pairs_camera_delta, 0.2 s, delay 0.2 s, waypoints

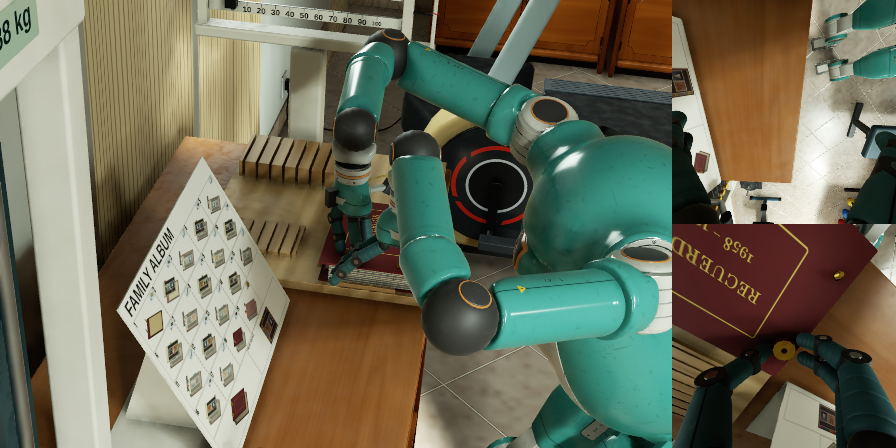R 20 48 1871, -5 85 52, 46 48 -74, 28, tips 0 -23 146, 12 21 147, -12 22 146. L 97 102 1652, -6 84 53, 98 14 -11, 126, tips 0 100 127, 12 -101 130, -12 -100 130. Base. Camera 1104, 5 -85 -53

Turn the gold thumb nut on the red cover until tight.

R: position x=+0 y=+1 z=+0 rotation rx=+2.7 ry=-44.3 rz=-27.2 grip=+1 thumb thumb_x=+0 thumb_y=+0 thumb_z=+0 index index_x=+0 index_y=+0 index_z=+0 middle middle_x=+0 middle_y=-1 middle_z=+0 | L: position x=+0 y=-1 z=+1 index index_x=+0 index_y=+0 index_z=+0 middle middle_x=+0 middle_y=+0 middle_z=+0 | base forward=-1 left=+0 turn_left=+0.0
